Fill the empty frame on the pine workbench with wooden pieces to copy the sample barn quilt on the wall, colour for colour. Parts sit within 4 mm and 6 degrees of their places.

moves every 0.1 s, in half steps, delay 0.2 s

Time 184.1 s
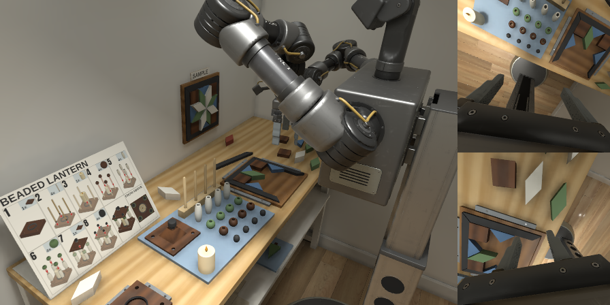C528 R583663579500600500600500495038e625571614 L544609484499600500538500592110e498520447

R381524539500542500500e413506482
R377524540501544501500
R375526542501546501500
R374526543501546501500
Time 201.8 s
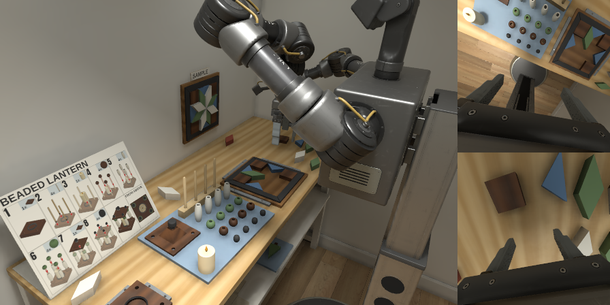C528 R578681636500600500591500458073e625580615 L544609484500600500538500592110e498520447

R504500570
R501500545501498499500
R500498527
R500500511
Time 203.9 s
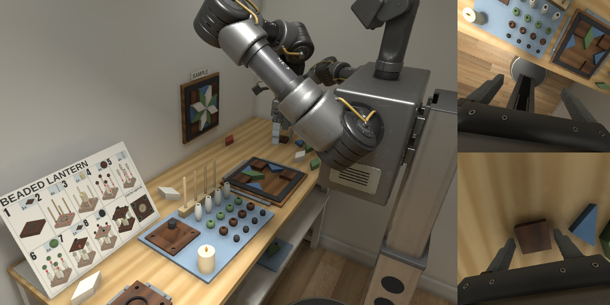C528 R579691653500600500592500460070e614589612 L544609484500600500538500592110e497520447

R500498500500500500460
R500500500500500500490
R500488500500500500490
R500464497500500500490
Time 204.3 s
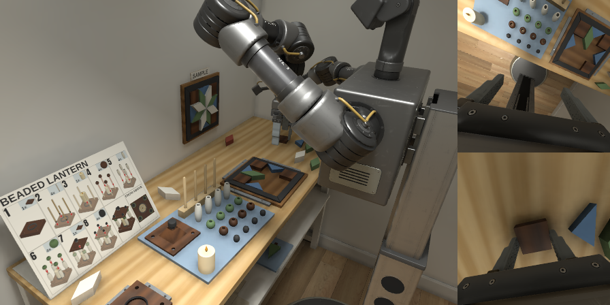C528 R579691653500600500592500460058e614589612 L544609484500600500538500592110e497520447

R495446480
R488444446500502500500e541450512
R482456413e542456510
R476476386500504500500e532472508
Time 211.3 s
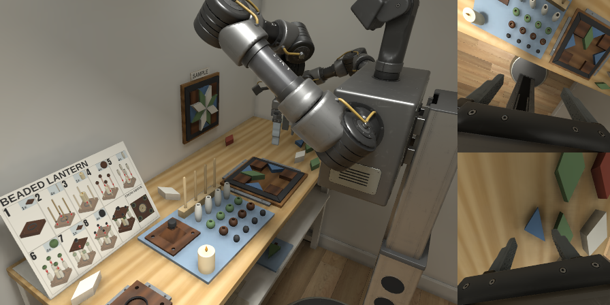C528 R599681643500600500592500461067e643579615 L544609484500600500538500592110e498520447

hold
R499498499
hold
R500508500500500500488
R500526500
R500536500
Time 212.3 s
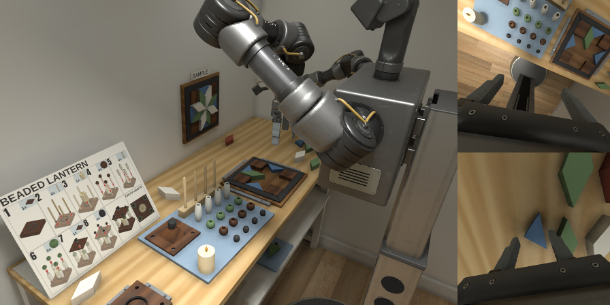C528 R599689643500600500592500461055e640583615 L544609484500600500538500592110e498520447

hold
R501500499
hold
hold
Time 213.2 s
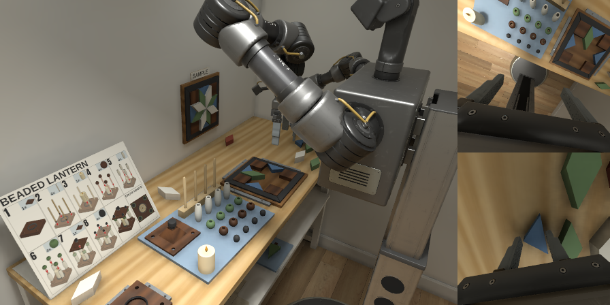C528 R599691643500600500592500461041e640584615 L544609484500600500538500592110e498520447

R500500500500500500490
R500496500500500500490
R500478500
R497456494
R489444467
R478444438499502499500
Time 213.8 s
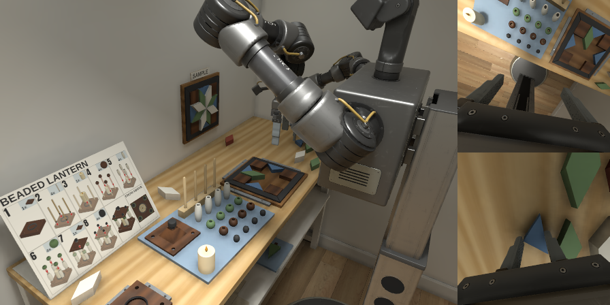C528 R599688643500600500592500461040e642582615 L544609484500600500538500592110e498520447

R467462408499504499500
R459484388499506499500e490488501
R457498379500506500500
R457500379500506500500
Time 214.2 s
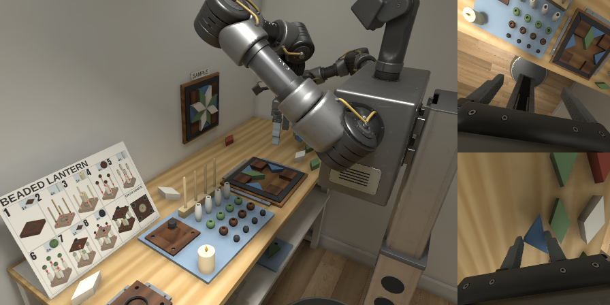C528 R594678629500600500591500459040e644578615 L544609484500600500538500592110e497520447

R457502377499506499500
R457500377497506500500
R457500377499506501500e421504497
R455500378500506500500
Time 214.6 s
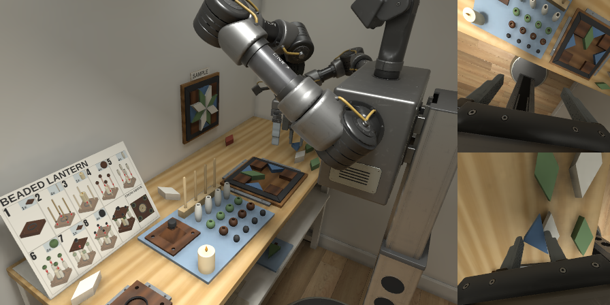C528 R586679607500600501589500455040e638579615 L544609484500600500538500592110e497520447

R457498379499506499500
R457498379497506500500
R457500377499506501500
R457500379500506500500e370510456
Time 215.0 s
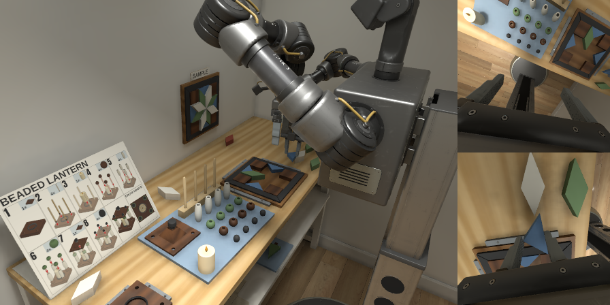C528 R576678579500600501587500451040e614581613 L544609484500600500538500592110e498520447

R460500382500506500500
R462500394500506500500
R471504412
R477508431499502499500
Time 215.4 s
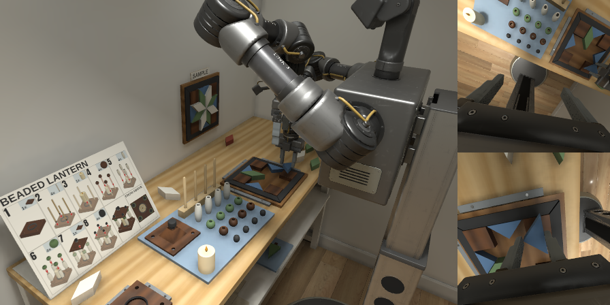C528 R567678555500600501585501447040e588584602 L544609484500600500538500592110e497520447

R487514460
R494516481499502501500
hold
R500504500
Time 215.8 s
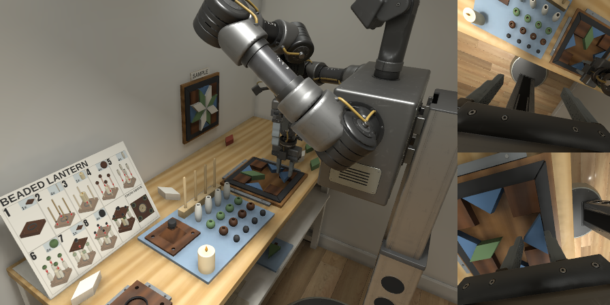C528 R563681542501600500584500446040e578588595 L544609484500600500538500592110e497520447

hold
hold
hold
R499504501
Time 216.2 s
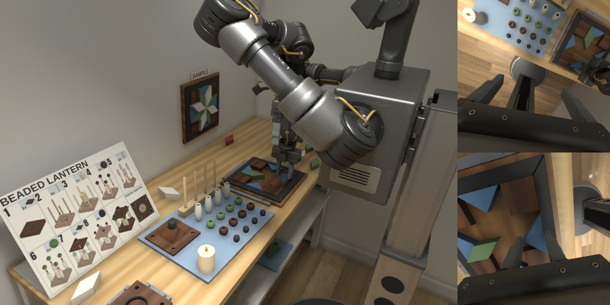C528 R563682542500600500584500446040e579588595 L544609484500600500538500592110e497520447

R499510501
R500520500
R500528500
R500526500
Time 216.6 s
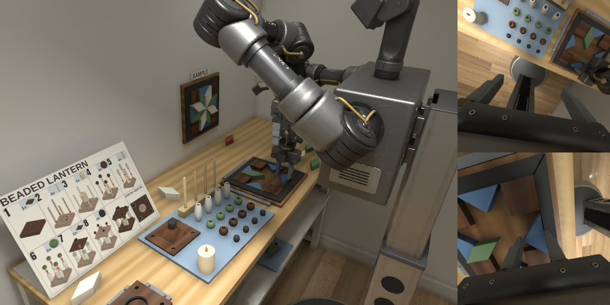C528 R563683542500600500584500446040e579590595 L544609484500600500538500592110e497520447

R500520500
R500514500
R501510499
Re494496497
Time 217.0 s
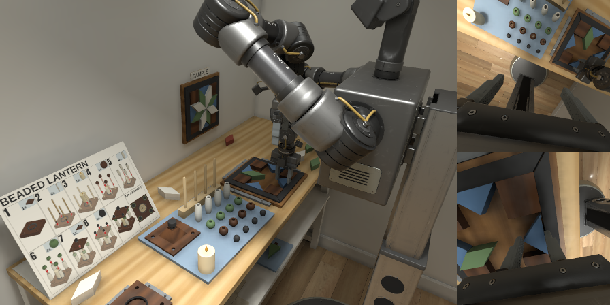C528 R563688542500600500584500446040e580594595 L544609484500600500538500592110e497520447

R503500497
hold
hold
R501500499
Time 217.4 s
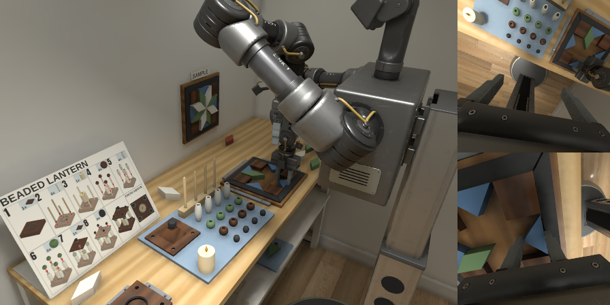C528 R563689542500600500584500446040e579593595 L544609484500600500538500592110e498520447

hold
hold
R500500500501500499515
hold
hold
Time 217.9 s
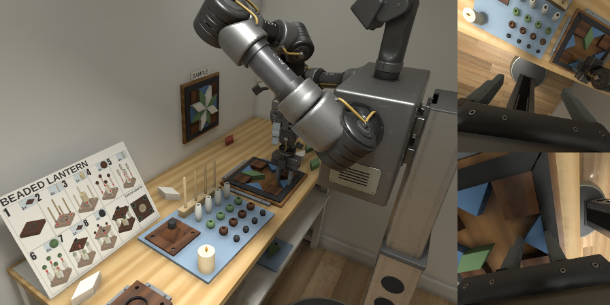C528 R563689542500600500584500446042e578593594 L544609484500600500538500592110e498520447

hold
R501490501
R501470501
R515458513500502500500
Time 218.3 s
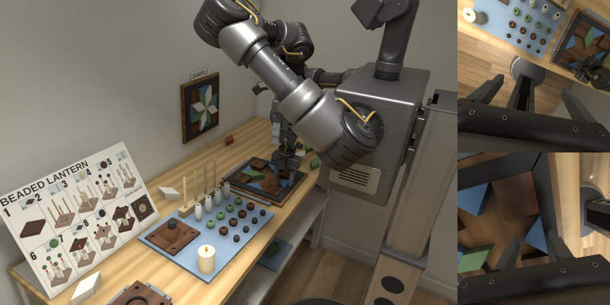C528 R563688542500600501584500446055e578593594 L544609484500600500538500592110e498520447

R535458535500506500500
R558472558500512500500
R573486574500514500500
R580496581500516500500
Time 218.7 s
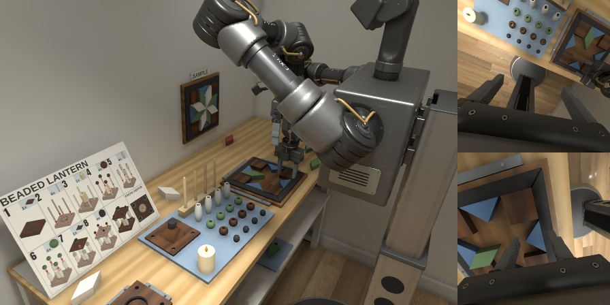C528 R570680548500600501581500442055e586587601 L544609484500600500538500592110e498520447

R579498582499516499500
R579500580499516499500e641488544
R579500580500516500500e646486531
R579500580500516500500e649486520
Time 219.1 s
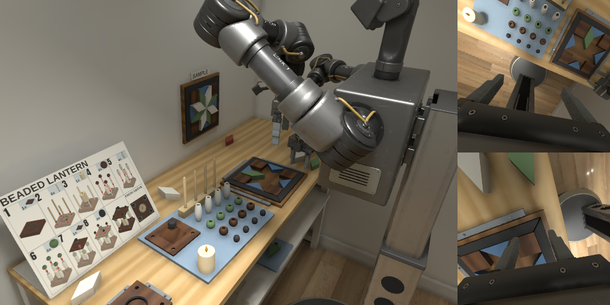C528 R586680565500600500574500433055e614585612 L544609484500600500538500592110e498520447

R573500574500516500500
R567500566500514500500
R552500553500510500500
R537500537501508499500
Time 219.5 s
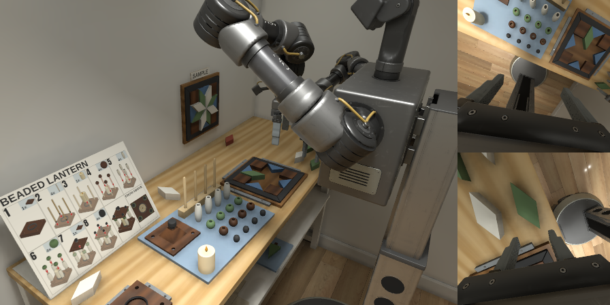C528 R601680581500600499567500425055e643583615 L544609484500600500538500592110e497520447

R522500524
R512500513
hold
hold
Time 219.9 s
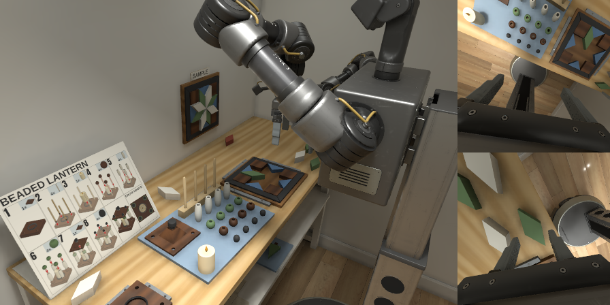C528 R607680586501600500564500423055e653582613 L544609484500600500538500592110e498520447

hold
hold
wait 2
R500516500
R500532500
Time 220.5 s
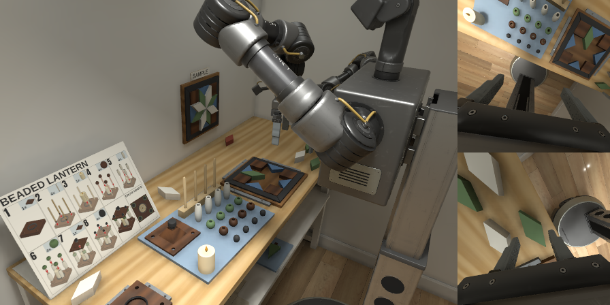C528 R607680587501600500564500423055e653582613 L544609484500600500538500592110e498520447

R501538501
R500534500
R500524500
R500514500
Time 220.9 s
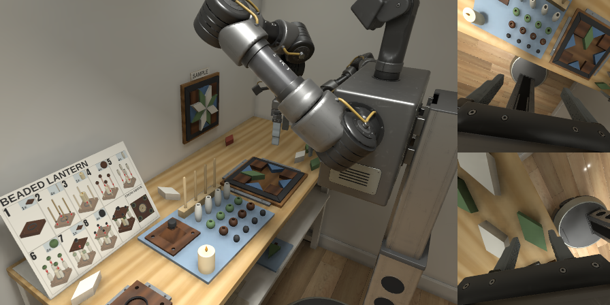C528 R607686587501600500564499423055e651585613 L544609484500600500538500592110e498520447

hold
hold
hold
R500500500501500501460
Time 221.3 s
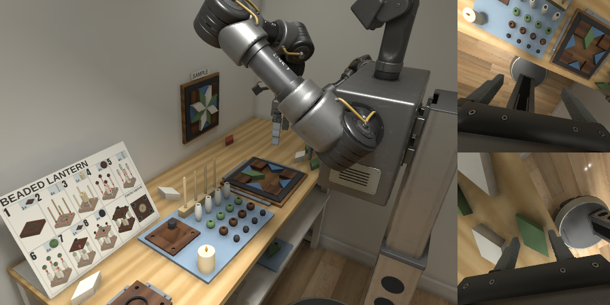C528 R607689587501600500564500423055e651586613 L544609484500600500538500592110e498520447

R500500500501500501460
R501500499500500500460
R501500499500500500460
R500500500500500500490
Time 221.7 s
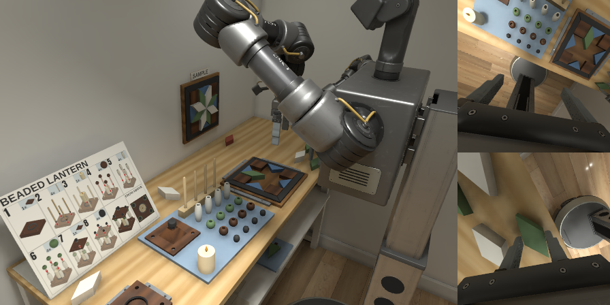C528 R607689587500600501564500423041e651586613 L544609484500600500538500592110e498520447

R500500500500500500490
R500488500500500500490
R499468499
R487448495e494474503
R465438489500496500500e466466507
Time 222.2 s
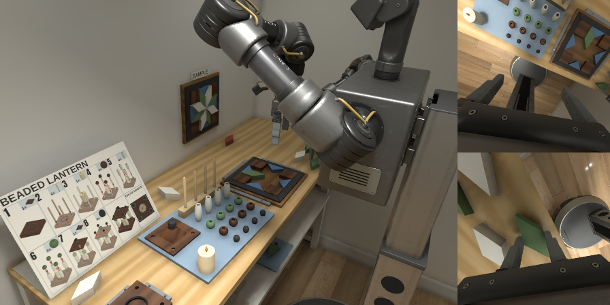C528 R607686587500600500564500423041e652585613 L544609484500600500538500592110e498520447

R434446479499490499500
R405468468499486499500
R388488461500484500500
R383498461500482500500
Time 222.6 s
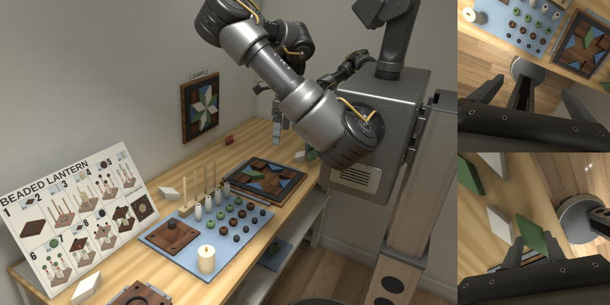C528 R595676583500600500568500427041e639580615 L544609484499600500538500592110e498520447

R384500460500482500500
R386498461500482500500e370496471
R387498460501484501500e378492465
R391498462501484501500
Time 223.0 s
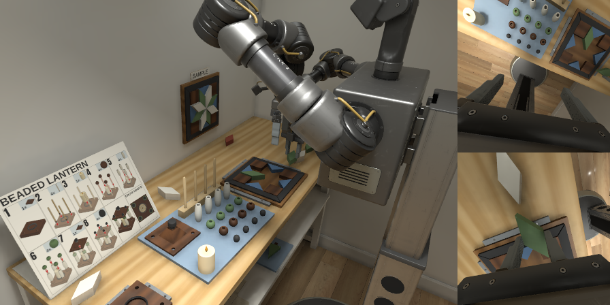C528 R571676575501600500577499436041e610580612 L544609484500600500538500592110e498520447

R407502466499486501500
R425506474499488501500
R451510485
R475514493501496501500
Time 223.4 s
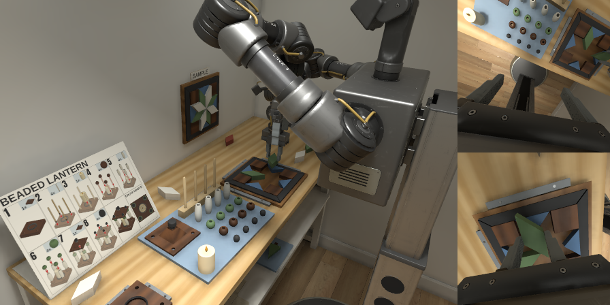C528 R552676568501600500583499444041e592580604 L544609484500600500538500592110e498520447

R493512498
R499506499
R500502500
hold
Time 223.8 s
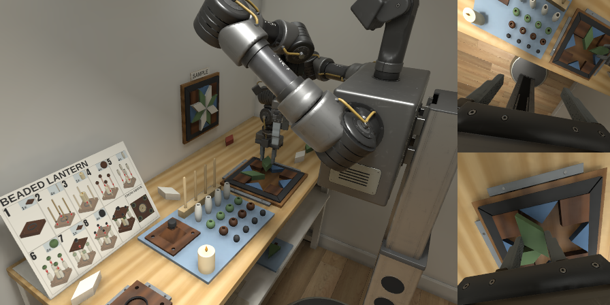C528 R548679567500600500584500446041e588582603 L544609484500600500538500592110e498520447

hold
R501504501
R501512501
R501524501
R500532500
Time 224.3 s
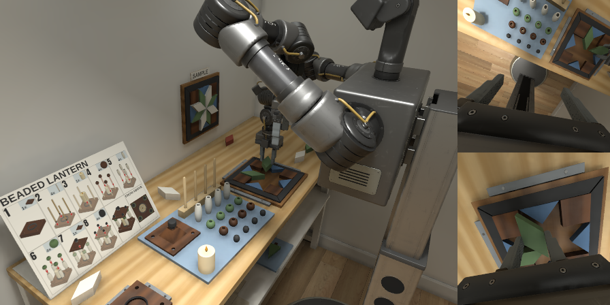C528 R548680567500600500584500446041e589583603 L544609484500600500538500592110e498520447

R500532500
R500528500
R500518500
R501510499
